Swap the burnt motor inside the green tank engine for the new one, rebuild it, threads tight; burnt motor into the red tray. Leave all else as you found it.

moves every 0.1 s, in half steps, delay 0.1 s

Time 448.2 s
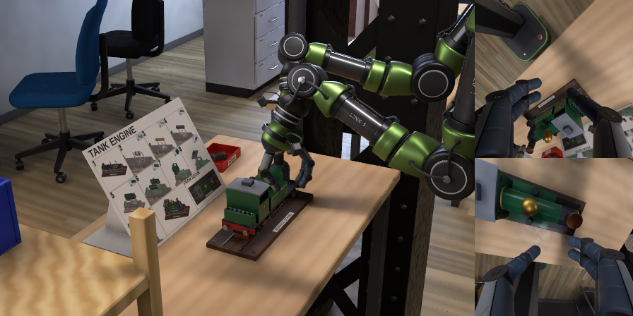C525 R535674647501599513514487598041t500470646i512529646m488529647e620632641 L527671582514599504404514475038t500528646i512473647m488473647e605642539

R616488546500546498500
R614488546500546498500
R604490542502542498500
R592492537502538498500
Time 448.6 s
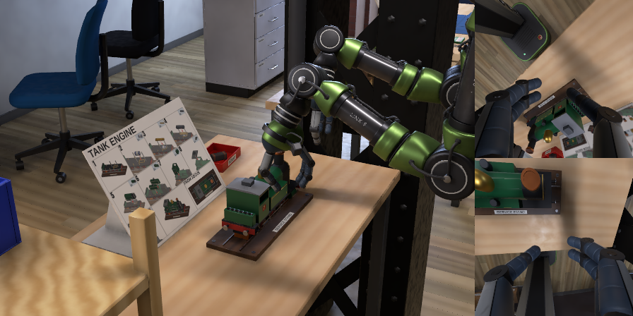C525 R555672655506599512541487590041t500470646i512529646m488529647e638639640 L527671582514599504404514475038t500528646i512473647m488473647e605642540

R571494528502528498500
R549494519500520498500
R525496511
R512498505
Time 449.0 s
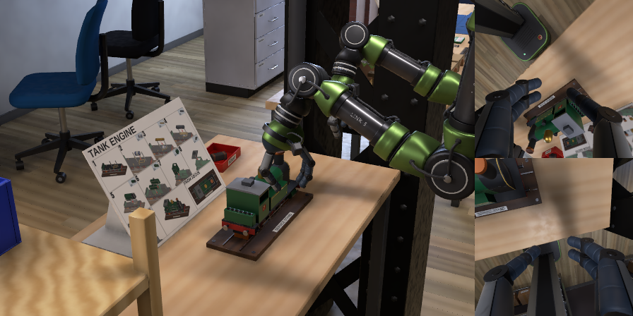C525 R568671661508599511558486581041t500470646i512529646m488529647e650641638 L527671582514599504404514475038t500528646i512473647m488473647e605642540

hold
hold
hold
hold
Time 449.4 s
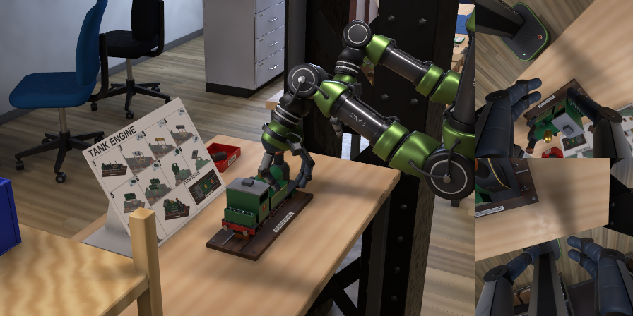C525 R570671661509599511559486580041t500470646i512529646m488529647e650642638 L527671582514599504404514475038t500528646i512473647m488473647e605642540

hold
hold
hold
hold
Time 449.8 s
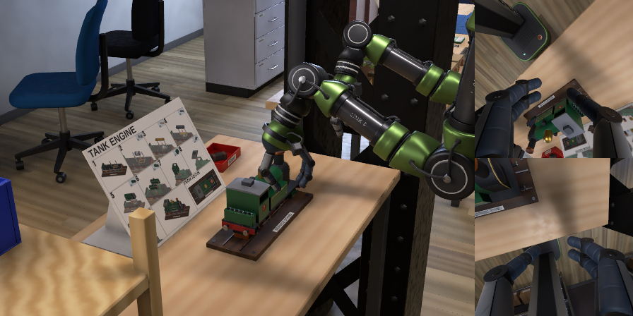C525 R570671661509599511559486580041t500470646i512529646m488529647e650642638 L527671582513599504404514475038t500528646i512473647m488473647e605642540

hold
hold
hold
hold
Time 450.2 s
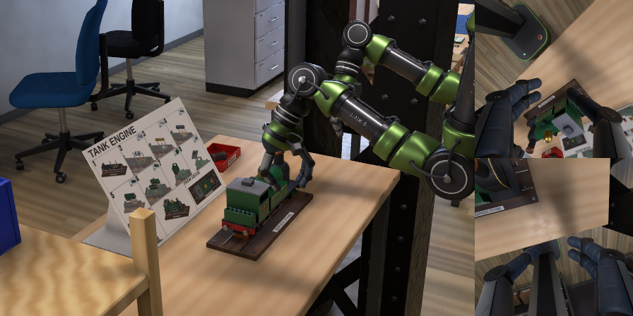C525 R570671661509599511559486580041t500470646i512529646m488529647e650642638 L527671582514599504404514475038t500528646i512473647m488473647e605642540

done
